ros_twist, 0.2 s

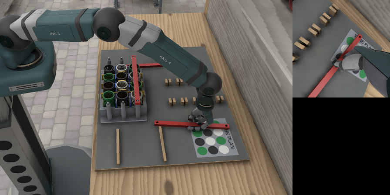R 605 -287 28, -57 18 -80, 76 -25 -60, 0, tips 42 55 115, 21 42 64, 5 47 119. Base. Camera 262 -868 843, 20 67 -71, 96 -26 2

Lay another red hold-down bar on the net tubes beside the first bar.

twist: {linear: {x: 0.000, y: 0.000, z: 0.000}, angular: {x: 0.00, y: 0.00, z: 0.00}}
gripper: {position: 0.000}
thumb: {thumb_x: -0.023, thumb_y: 0.004, thumb_z: 0.001}
index: {index_x: 0.000, index_y: 0.000, index_z: 0.000}
middle: {middle_x: 0.000, middle_y: 0.000, middle_z: 0.000}
cmd_vel: {linear: {x: 0.000, y: 0.000}, angular: {z: 0.00}}
